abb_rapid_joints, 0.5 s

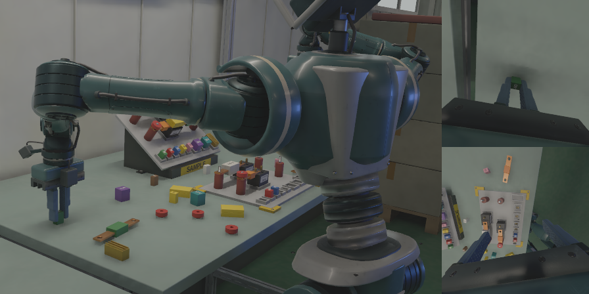R joints 121 73 -95 120 -70 106 -72, 348 -315 261, 0 0 -100, -85 -53 0, 110. L joints 102 65 -123 95 -86 67 43, 451 386 23, 0 -1 -100, 25 -97 1, 19. Torso joints 369. Base. Camera -612 906 480, 71 -67 -24, -67 -74 7
T_ROB_R: MoveAbsJ [120.7,72.7,-95.2,119.6,-70.0,106.2,-72.5], vmax, fine, tool0;
T_ROB_R: g_MoveTo 110.0;
T_ROB_L: MoveAbsJ [102.1,64.7,-123.0,95.3,-86.3,67.4,42.7], vmax, fine, tool0;
T_ROB_L: g_MoveTo 18.8;
Set_torso [368.5];
Set_base [0.0,0.0,0.0];

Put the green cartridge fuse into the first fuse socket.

T_ROB_R: MoveAbsJ [120.7,72.8,-95.2,119.6,-70.1,106.2,-72.5], vmax, fine, tool0;
T_ROB_L: MoveAbsJ [105.7,65.6,-121.3,98.8,-85.9,72.0,42.9], vmax, fine, tool0;
T_ROB_L: g_MoveTo 0.0;
Set_base [-0.2,-0.1,0.0];
